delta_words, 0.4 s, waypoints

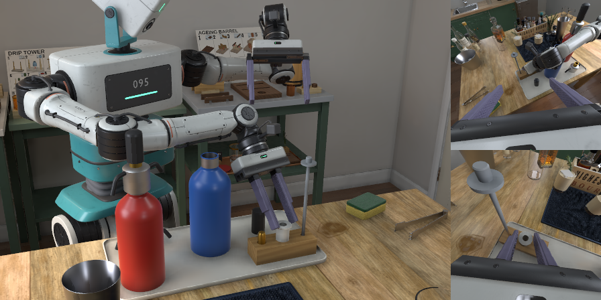R 132 610 1085, 36 77 -54, -83 0 -55, 42. L 138 392 1328, 0 69 -72, -100 1 0, 128. Base. Camera 700, 0 37 93, 100 0 0

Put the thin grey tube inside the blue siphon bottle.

R up 6 tipaway 0 close 7 L near 1 tipaway 0 B500500500
